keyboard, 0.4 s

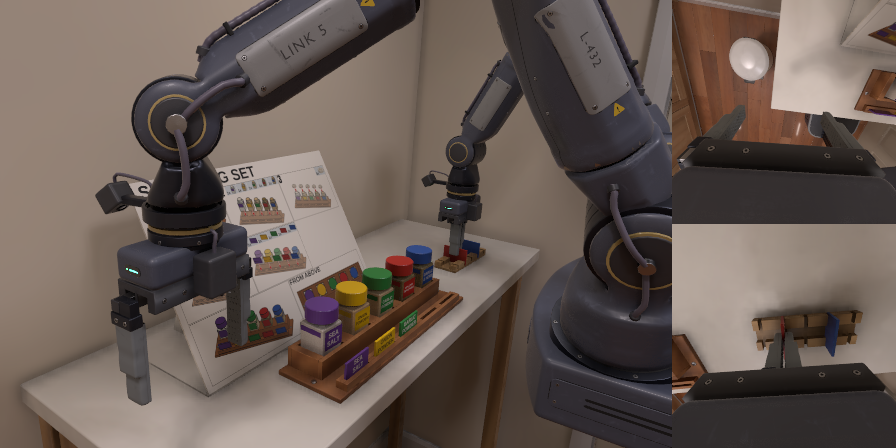R 284 388 1097, 0 100 0, 63 0 78, 3. L -126 269 430, 0 100 0, 54 0 84, 110. Base. Camera 427, 1 29 96, 100 -3 0

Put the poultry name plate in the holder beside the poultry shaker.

R> d1 r48 s37 e7 x3
